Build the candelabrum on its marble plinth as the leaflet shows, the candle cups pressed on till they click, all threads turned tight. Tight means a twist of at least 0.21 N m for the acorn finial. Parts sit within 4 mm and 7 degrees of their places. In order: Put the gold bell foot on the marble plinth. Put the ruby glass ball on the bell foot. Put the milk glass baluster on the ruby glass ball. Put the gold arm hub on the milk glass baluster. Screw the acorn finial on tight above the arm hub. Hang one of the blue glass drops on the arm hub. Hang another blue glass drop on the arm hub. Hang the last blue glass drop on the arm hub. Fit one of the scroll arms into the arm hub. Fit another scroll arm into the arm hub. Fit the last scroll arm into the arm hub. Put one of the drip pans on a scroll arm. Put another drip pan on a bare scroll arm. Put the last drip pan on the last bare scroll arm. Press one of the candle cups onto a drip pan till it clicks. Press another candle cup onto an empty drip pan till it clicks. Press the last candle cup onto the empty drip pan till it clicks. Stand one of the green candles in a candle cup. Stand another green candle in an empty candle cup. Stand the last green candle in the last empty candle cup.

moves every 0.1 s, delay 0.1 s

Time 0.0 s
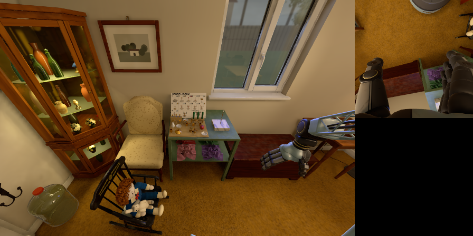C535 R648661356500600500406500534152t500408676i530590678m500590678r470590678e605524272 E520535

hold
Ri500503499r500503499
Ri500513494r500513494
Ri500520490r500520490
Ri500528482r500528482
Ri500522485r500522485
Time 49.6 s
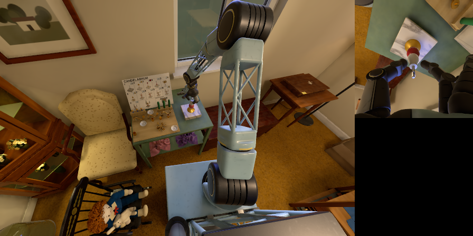C555 R530698435510598515429497570034t500470676i530624657m500528678r470624658e549541356 E493554

R466492476499486501500t500490500m500510500
R459504473498478501500t500488500m500511500
R459510474498473501500t500488500m500512500
R461513476498470501500t500490500m500510500
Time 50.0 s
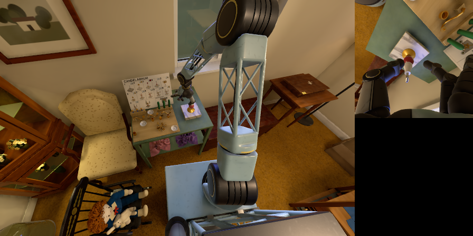C555 R518694426506599516417496556052t500462676i530624657m500537678r470625657e546536351 E493554

R463515476498469502500t500493500e507508509
R463517477498468502500m500503500e508512513
R464518477498469502500
R463518477498469501500
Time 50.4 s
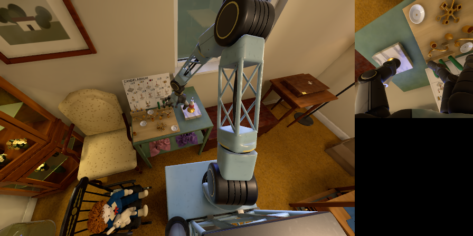C555 R502700417499599514401497517070t500453676i530624657m500546678r470625657e546538353 E493554

R463518477497469501500
R463519478497469500500
R465520479498469500500
R464522478498469500500
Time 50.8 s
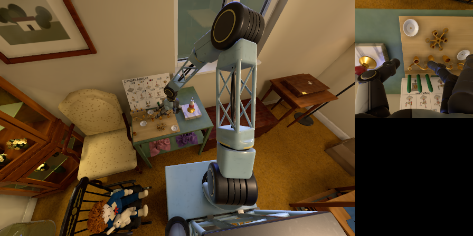C555 R487707408493599509404496473071t500452676i530624657m500546678r470625657e546545360 E493554

R464524477498470500500
R466526479498475500500
R468529481499481500500
R475528485499488500500
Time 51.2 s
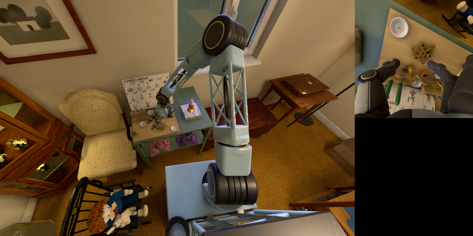C555 R472717399492600503423496437071t500452676i530624657m500546678r470625657e541555368 E493554

R486524491
R496516497500499501500
R500508499
R500503499
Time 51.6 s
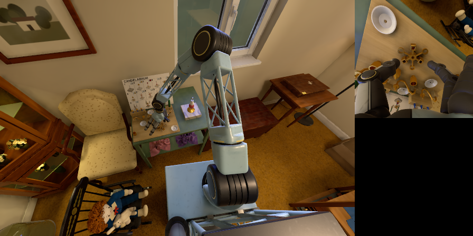C555 R466727395492600501430495429071t500452676i530624657m500546678r470625657e533562372 E493554

hold
R500501500
hold
hold
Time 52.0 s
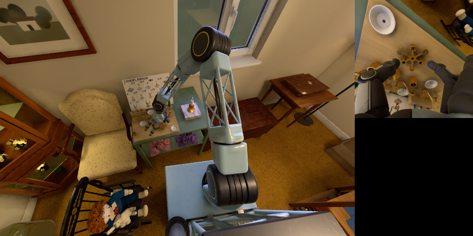C555 R466727395491600501430495429071t500452676i530624657m500546678r470625657e533563373 E493554

hold
R500508500e497506503
R500517501501501500500t500502500m500498500e492511506
R500522501t500505500m500495500e489513506
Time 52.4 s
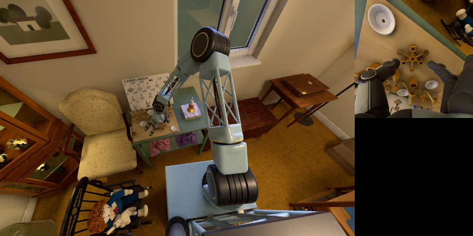C555 R465730395491600502430495429071t500452676i530624657m500546678r470625657e532563373 E493554

R500518501t500509500m500491500e489511505
R501510500t500511500m500489500e493506502
R501503500t500512500m500488500
Rt500501500m500499500
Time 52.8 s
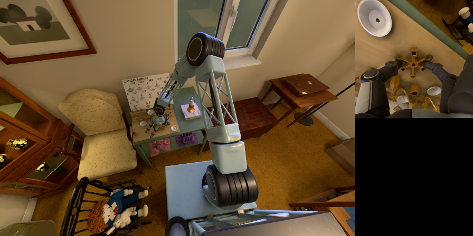C555 R466736395491600502429495430054t500460676i530624657m500537678r470625657e529568375 E493554

Rt500502499i500498502m500496499r500497502
Rt500505498i500494505m500490497r500493506
Rt500515496i500493506m500478494r500493506
Ri500492506r500492506
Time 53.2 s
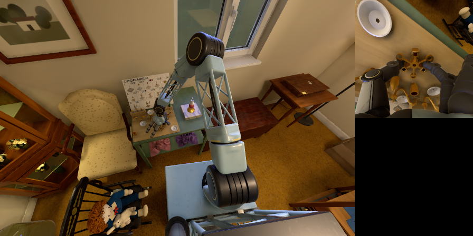C555 R466736395491600502429495430045t500463675i530621660m500531677r470621660e529568375 E493554

Rt500514497i500492506m500483495r500492506
Rt500513497i500492506m500483495r500492506
Rt500513497i500492505r500492505
R500498500i500492505r500492505
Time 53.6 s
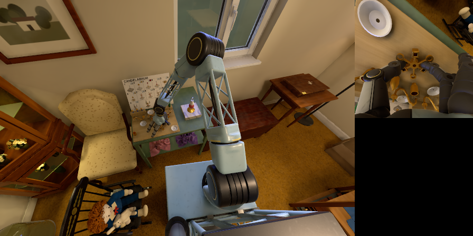C555 R466736395491600502429495430035t500468675i530612667m500526676r470612667e529568375 E493554

R500497500t500512498i500492505m500485496r500492505
R500494500t500508499i500492505m500491498r500492505
R500493500t500504500i500492504m500495500r500492504
R500494500t500506499i500495502m500493499r500493503
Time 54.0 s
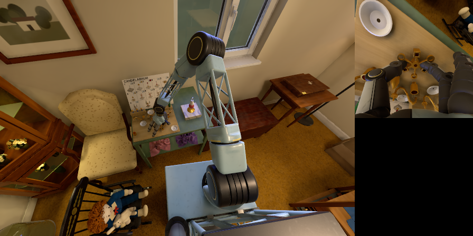C555 R466734395491600502429495430032t500470675i530602673m500525677r470602673e529567375 E493554

R500495500t500505499i500497501r500495502
Rt500507498i500496501m500491497r500496502
Rt500508498m500489497
Rm500488497
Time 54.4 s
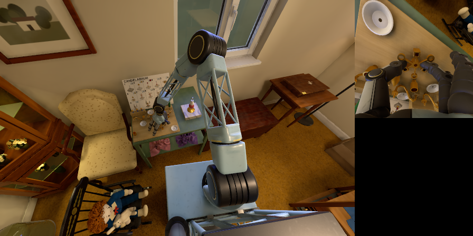C555 R466733395491600502429495430033t500470675i530596676m500526678r470595676e530566374 E493554

Rt500509498m500487496
Rt500510498m500486496
R501495500
R502488500
R507476504m500487496
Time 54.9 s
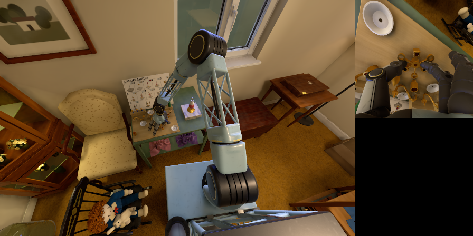C555 R466732395491600502429495430033t500470676i530594676m500527678r470594677e530566374 E493554

R516465509500502500500t500508498m500488497
R526457517499504500500m500489497
R535455522499507500500t500507498
R540456526499508500500m500490497
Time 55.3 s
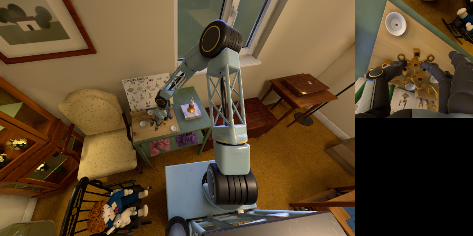C555 R473718399491600503427495432033t500470676i530594676m500527678r470594677e540558370 E493554

R542457527499509501500t500506498
R544459527499509501500i500501500m500491497r500501499
R545461528499510501500
R545461529500510500500i500501500r500502499e540486481
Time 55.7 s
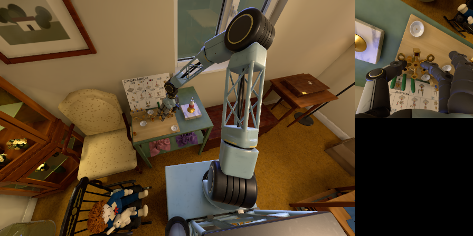C555 R490701410491600503419494442033t500470676i530595676m500527678r470594676e559549363 E493554

R544461529500510500500e537488481
R546463528499509500500t500507498m500489497r500501500e533489481
R546464529499510501500t500508498i500499500r500499501e529491481
R547465529499509501500m500488497e527492482
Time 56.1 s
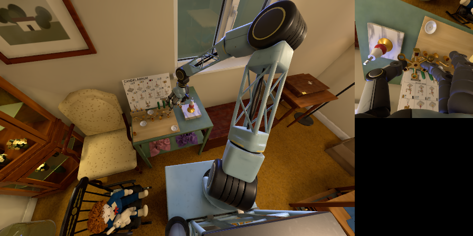C555 R508686421491599504412493453033t500470676i530596676m500527678r470596676e574544355 E493554

R548466530500509500500e525495484
R547471530500507500500e522498489
R544479528500505500500t500507498m500489497e520502494
R534491522500503500500e515506499
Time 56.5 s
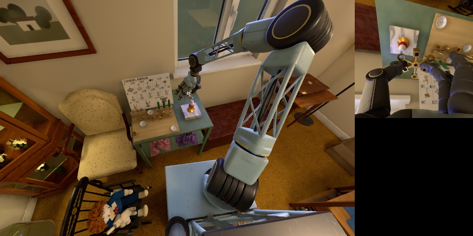C555 R527673433490599504407492463033t500470676i530595676m500527678r470595676e585541348 E493554

R521503513m500490497
R508509505
R502507502
R500503500
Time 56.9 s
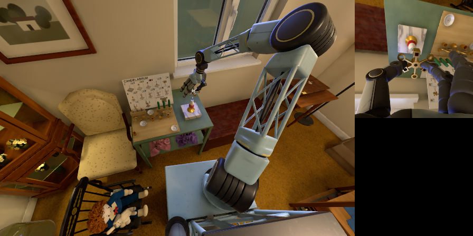C555 R535674438490599504407492465033t500470676i530595676m500527678r470595677e590544349 E493554

R500501500
hold
R500500500
hold
hold
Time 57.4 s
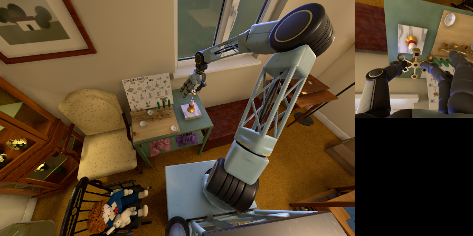C555 R535675438490599505407492465033t500470676i530595676m500527678r470595677e589544349 E493554

hold
R501505500
R502511500499500501500
R502518500
R501520500
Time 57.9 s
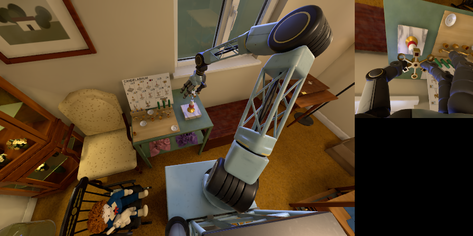C555 R536678438490599504407492465033t500470676i530595676m500527678r470595677e590545350 E493554

R500519499
R500514499
R500509500
R500505500
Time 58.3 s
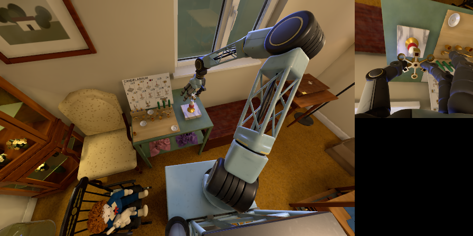C555 R536685438489599504407491465033t500470676i530595676m500527678r470595677e590549353 E493554

R499504500
R500504499
hold
hold
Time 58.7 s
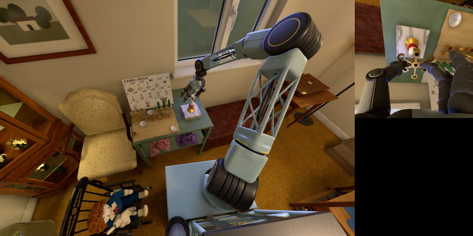C555 R536687438489599504407491465033t500470676i530595676m500527678r470595677e590550354 E493554

hold
R501506500
R500511500
R500510500
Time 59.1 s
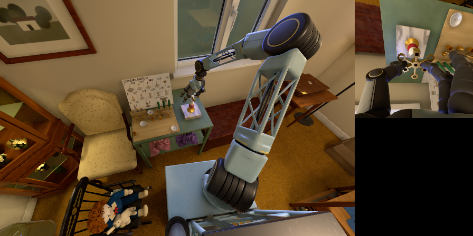C555 R536688438489599504407491465033t500470676i530595676m500527678r470595677e590550355 E493554

hold
hold
hold
R501504500
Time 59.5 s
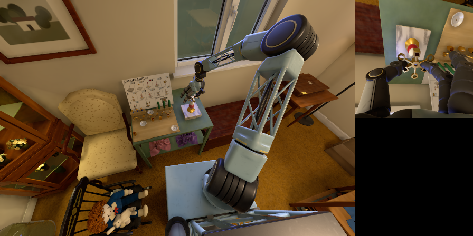C555 R536690438489599504407491465033t500471676i530595676m500527678r470595677e590552356 E493554

R501509500
R500512499
R500510499t500507498m500488497
R500506499
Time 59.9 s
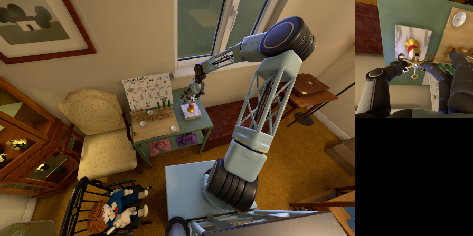C555 R536694438489599504407491465033t500471676i530595676m500527678r470595677e590553357 E493554

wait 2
Rm500489497
Rt500500499i500508497m500497499r500508496
Rt500487500i500516491m500511500r500520488
R500500500t500479500i500522487m500521500r500521487
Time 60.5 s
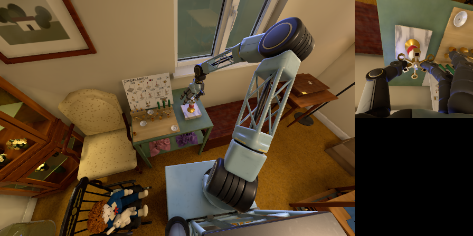C555 R536695438489599504407491465034t500470676i530596675m500527678r470596676e590554358 E493554

Rt500478500i500519487m500523500r500516489
R499500500t500483500i500513490m500523500r500513490
Rt500492500i500509493m500521500r500510492
Rt500498500m500506500
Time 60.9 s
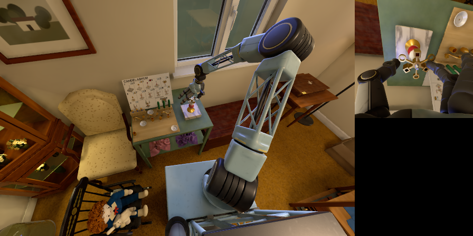C555 R536695438489599504407491465073t500450676i530619661m500547678r470618662e590554358 E493554

Rm500498500
Rm500495500
Rm500496500
R500500501
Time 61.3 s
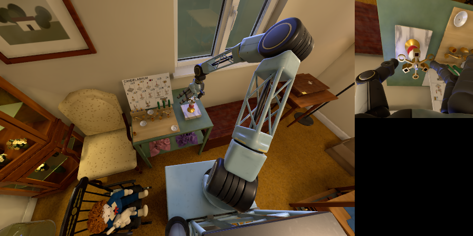C555 R536695438489599504407491465081t500448676i530625657m500552678r470625657e590554358 E493554

hold
R500500501
Rm500499500
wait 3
R500487500
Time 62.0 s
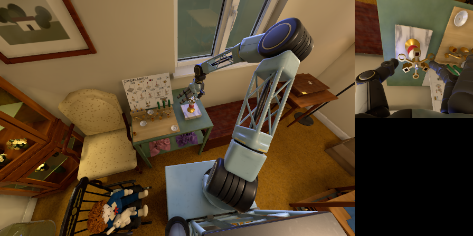C555 R536695439489599504407491465079t500448676i530624657m500550678r470625657e590554359 E493554

R497474499t500502500m500498500
R486463496500499500500t500505500m500495500
R471465491500497499500t500509500m500492500
R454480487499494498500t500511500m500489500e479489499
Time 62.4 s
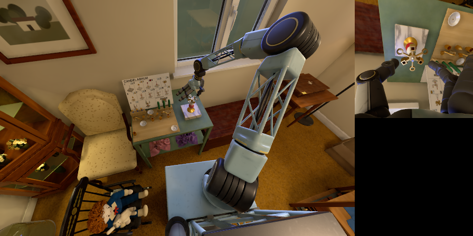C555 R532685438489599504407491464073t500450676i530624657m500547678r470625657e588550355 E493554

R441499482499492498500t500512500m500488500
R437515481498490498500t500511500m500489500
R437520481499490498500t500504499i500499501m500495499r500499501
R438524482499490498500t500501500i500500499m500499500r500500501
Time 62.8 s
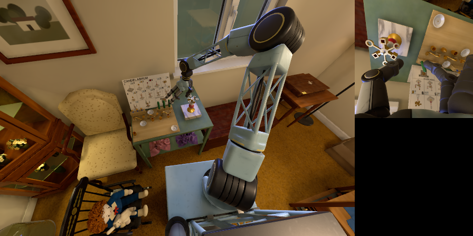C555 R509685431492600501412493454048t500462676i530624657m500534678r470625657e578547357 E493554

R440527482499490498500t500502500m500498500
R441530483499489498500t500502500i500500499m500497500
R442533483500489498500t500507499i500497503m500489498r500497503
R444537483500490499500t500502500i500501500m500499500r500501499e459526522
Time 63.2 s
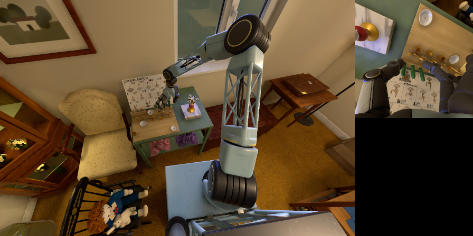C555 R486696424495600499419495442044t500464675i530624657m500532678r470624658e561554366 E493554

R448541484500491499500t500503500i500500501m500496500r500501499e459530522
R459545487500493499500t500499501i500502499m500504501r500502498e463531520
R469545490501495499500m500503501e467530517
R483537494e479524512
